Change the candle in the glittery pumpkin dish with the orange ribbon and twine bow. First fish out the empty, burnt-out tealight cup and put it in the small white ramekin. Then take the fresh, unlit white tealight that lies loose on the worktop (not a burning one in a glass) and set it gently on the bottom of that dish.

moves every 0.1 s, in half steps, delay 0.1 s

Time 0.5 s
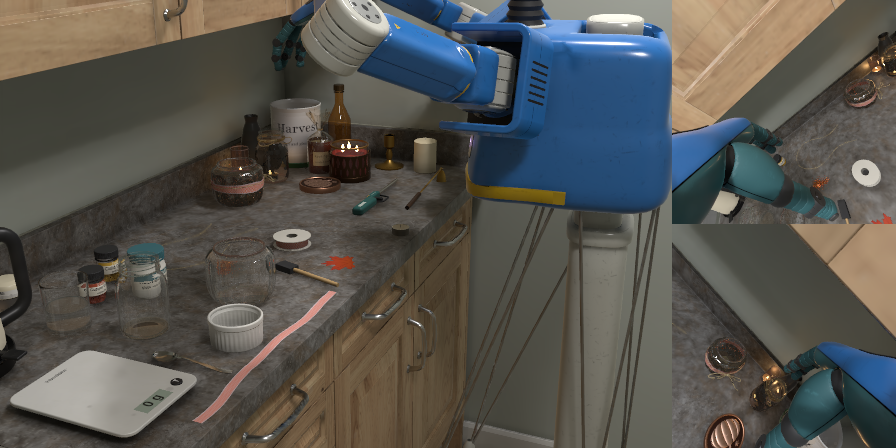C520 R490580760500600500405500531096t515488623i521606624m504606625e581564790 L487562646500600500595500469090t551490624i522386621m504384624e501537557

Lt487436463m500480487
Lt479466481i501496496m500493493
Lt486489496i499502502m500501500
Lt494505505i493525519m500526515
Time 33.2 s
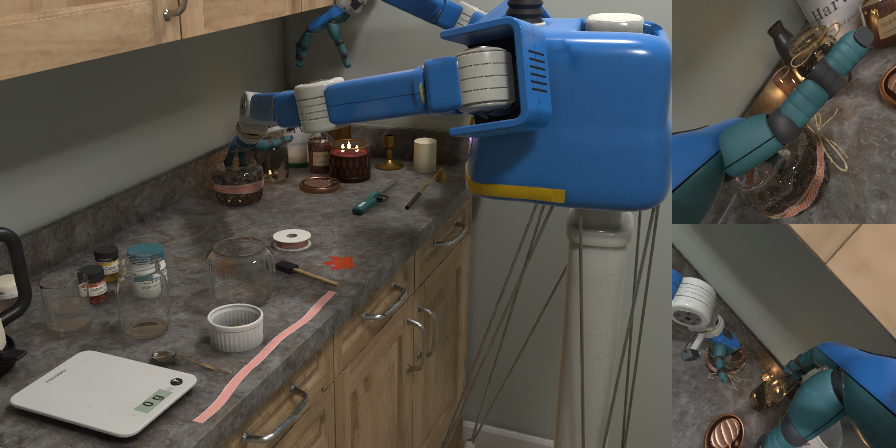C520 R490580760500600500405500531096t515488623i521606624m504606625e581564790 L442648740501600499559499419048t623486525i516448626m504398626e491581646

L501528499
L503518497
L503512497
L501510496
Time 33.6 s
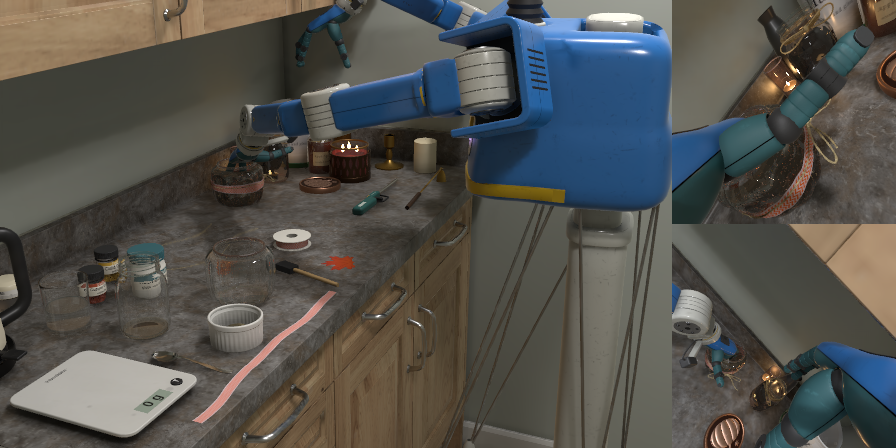C520 R490580760500600500405500531096t515488623i521606624m504606625e581564790 L442654740501600499559499419048t623486525i516448626m504398626e495585649

hold
L504500496
hold
hold
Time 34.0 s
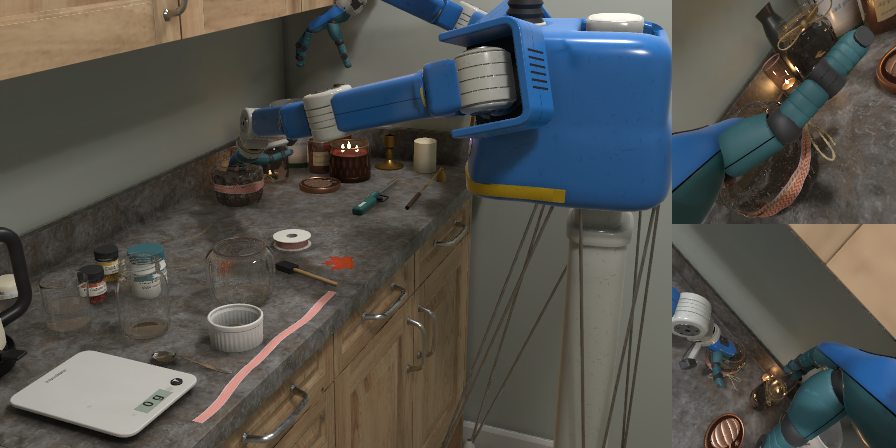C520 R490580760500600500405500531096t515488623i521606624m504606625e581564790 L442655740501600499559499419048t623486525i517448626m504398626e496586650

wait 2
Li500498501m500496500
Lm500494499
hold
Lm500495499
hold
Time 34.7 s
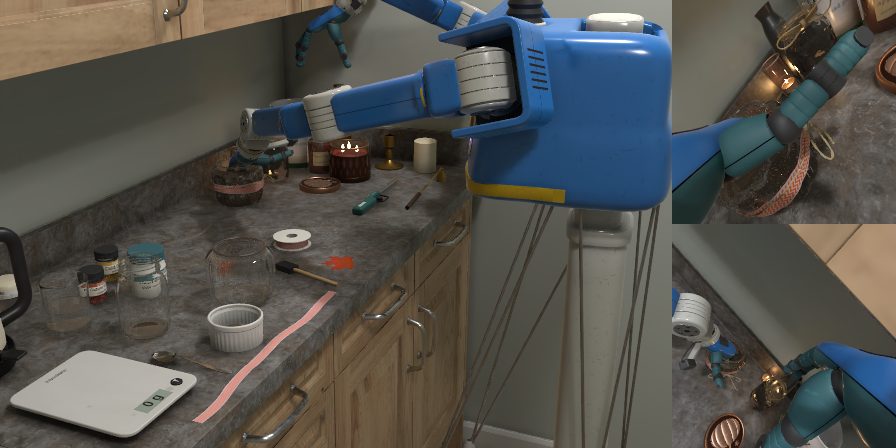C520 R490580760500600500405500531096t515488623i521606624m504606625e581564790 L442656740501600499559499419051t623486525i517447626m504393625e496587650

hold
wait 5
L503494494
L504494493
hold
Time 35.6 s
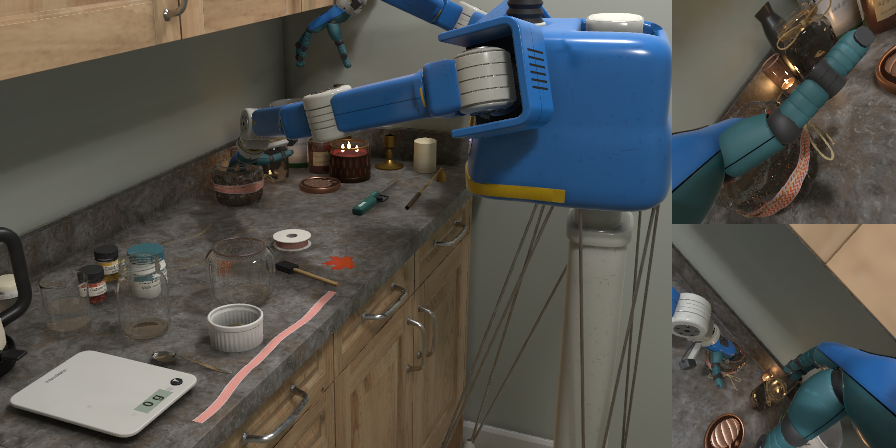C520 R490580760500600500405500531096t515488623i521606624m504606625e581564790 L442656740501600499559499419052t623486525i517448626m504390625e495586650

hold
hold
L503480497
L503460494
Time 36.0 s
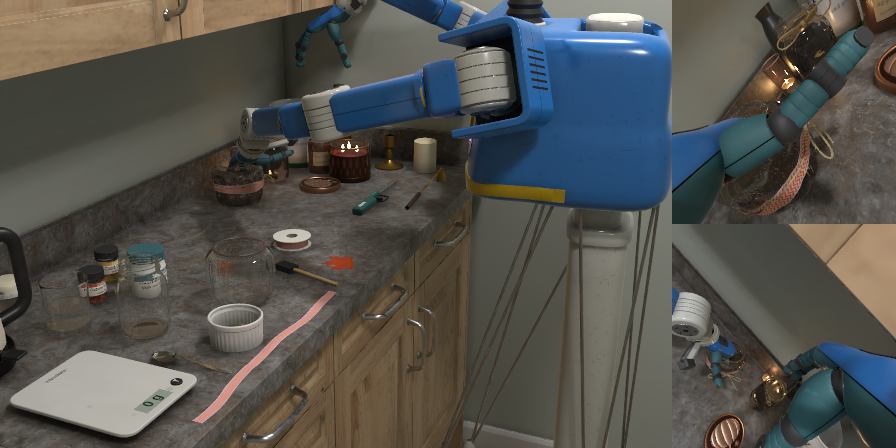C520 R490580760500600500405500531096t515488623i521606624m504606625e581564790 L442655740501600499559499419052t623486525i517448626m504390625e495586649

L506442492
L509436489
L506426492
L501424496e487458493
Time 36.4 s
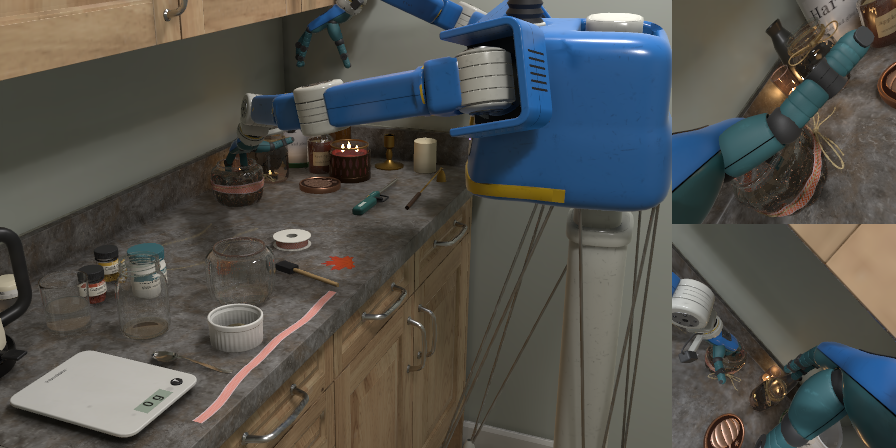C520 R490580760500600500405500531096t515488623i521606624m504606625e581564790 L443646739501600499559499419052t623486525i517448626m504390625e491582644

L500416500e492452500
L500410497
L502408482
L500412458
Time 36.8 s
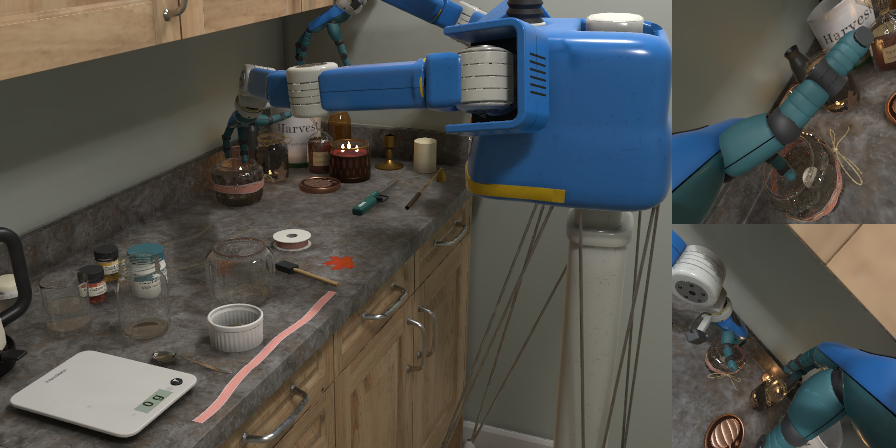C520 R490580760500600500405500531096t515488623i521606624m504606625e581563790 L443629739501600499559499419052t623486525i517448626m504390625e488572642

L501440426
L499470405
L499490414e478490418
L499494436
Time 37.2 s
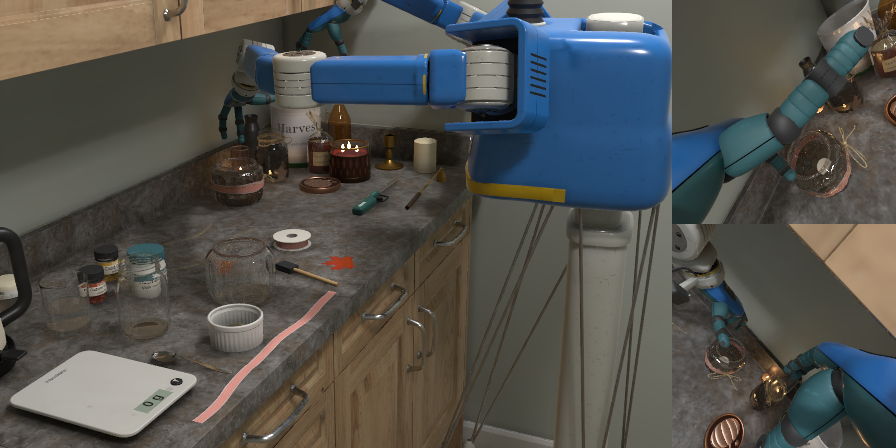C520 R490580761500600500405500531096t515488623i521606624m504606625e581563790 L442617727500600499559499419052t623486525i517448626m504390625e481566626

L502498467
hold
hold
L503498500
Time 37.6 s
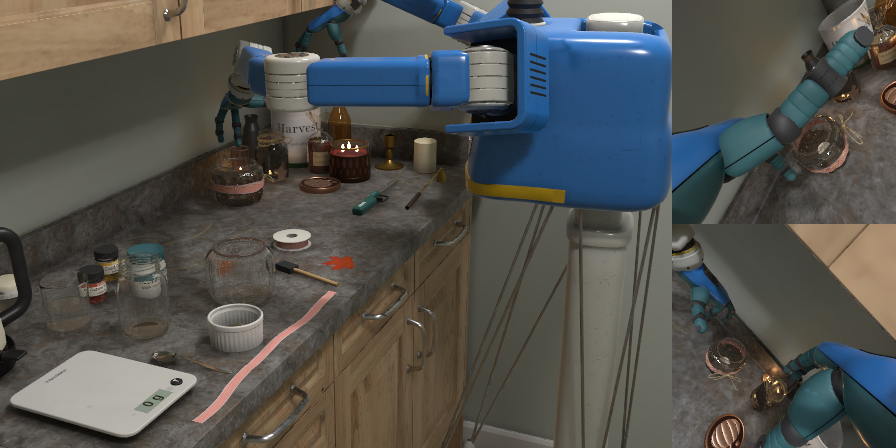C520 R490580760500600500405500531096t515488623i521606624m504606625e581563790 L442617718501600500559499419052t623486525i517448626m504390625e479565618

hold
hold
hold
L500498494
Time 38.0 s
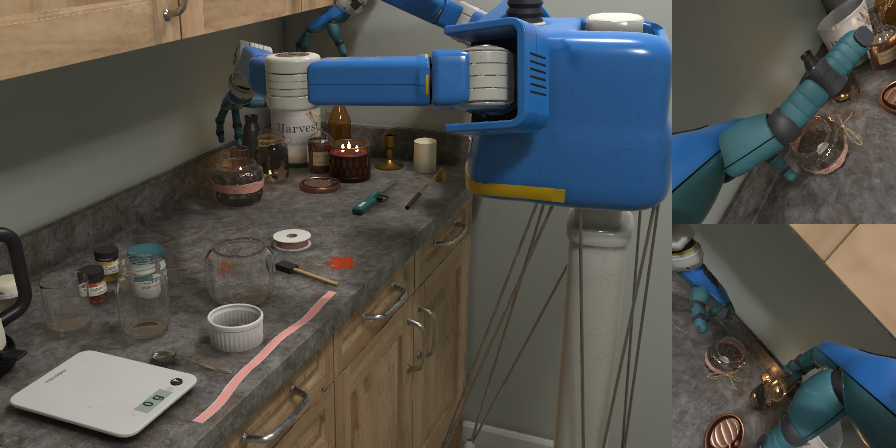C520 R490580761500600500405500531096t515488623i521606624m504606625e581563790 L442617719501600499559499419052t623486525i517448626m504390625e480565619

hold
hold
hold
hold
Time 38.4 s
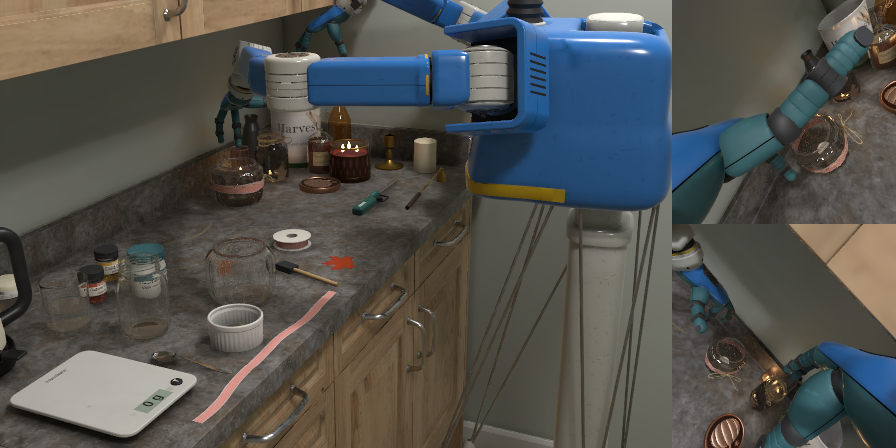C520 R490580760500600500405500531096t515488623i521606624m504606625e581563790 L442617718501600499559499419052t623486525i517448626m504390625e480565618

hold
hold
hold
hold
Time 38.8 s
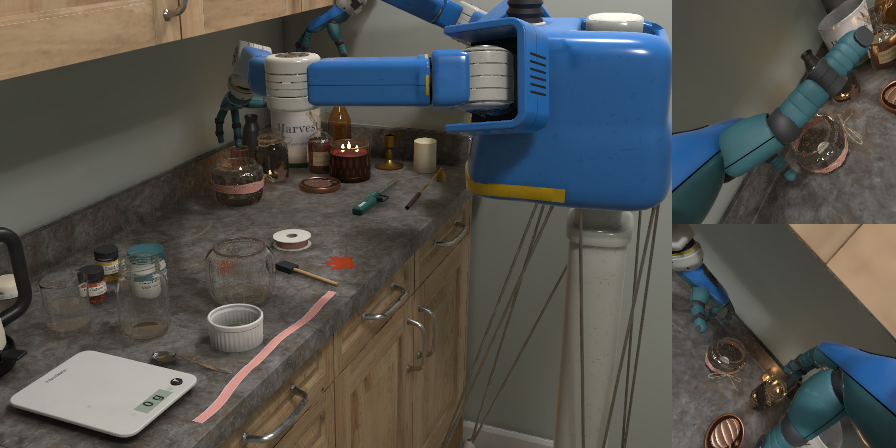C520 R490580760500600500405500531096t515488623i521606624m504606625e581563790 L442617718501600499559499419052t623486525i517448626m504390625e480565618

hold
hold
hold
hold
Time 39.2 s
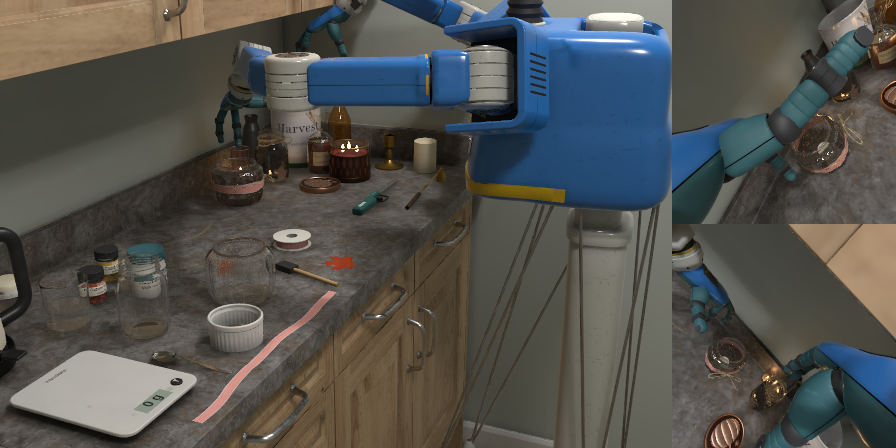C520 R490580760500600500405500531096t515488623i521606624m504606625e581563790 L442617718501600499559499419052t623486525i517448626m504390625e480565618

done
